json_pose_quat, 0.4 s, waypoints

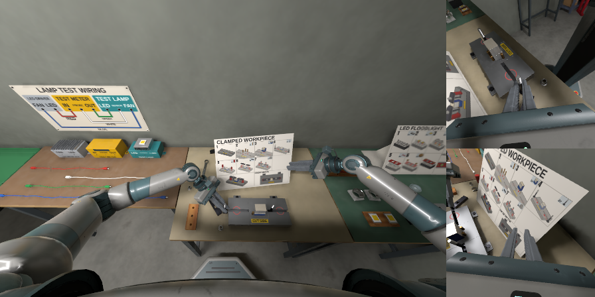R 573 -350 166, 46 55 -70, 77 -64 0, 20. L 399 -12 56, -34 -58 -74, -86 51 0, 9. Base. Head 0 48. Camera 134 -2 794, 67 0 -75, 0 -100 0
{"right": {"position": [0.573, -0.350, 0.166], "rotation": [0.165, -0.836, -0.389, -0.349], "gripper": 0.020}, "left": {"position": [0.399, -0.012, 0.056], "rotation": [0.310, 0.461, -0.812, 0.179], "gripper": 0.009}, "base": [0.000, 0.000, 0.000], "head": [-0.003, 0.838]}

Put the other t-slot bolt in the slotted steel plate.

{"left": {"position": [0.399, -0.018, 0.055], "rotation": [0.310, 0.461, -0.812, 0.180], "gripper": 0.000}, "head": [-0.006, 0.837]}
